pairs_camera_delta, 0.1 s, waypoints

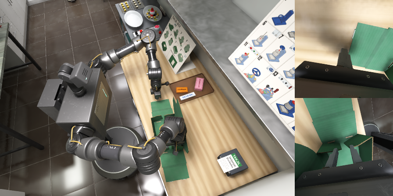R 146 294 1102, -7 56 83, -99 8 -13, 37. L 75 -3 1372, 9 53 84, 15 83 -54, 0. Base. Camera 1183, -9 -53 -84

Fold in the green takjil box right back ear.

R: position x=-1 y=+9 z=+12 rotation rx=+0.0 ry=-1.4 rz=+0.5 grip=+1 | L: position x=+2 y=+1 z=+0 rotation rx=+0.0 ry=-0.1 rz=+0.1 grip=+1 | base forward=+0 left=+0 turn_left=+0.0
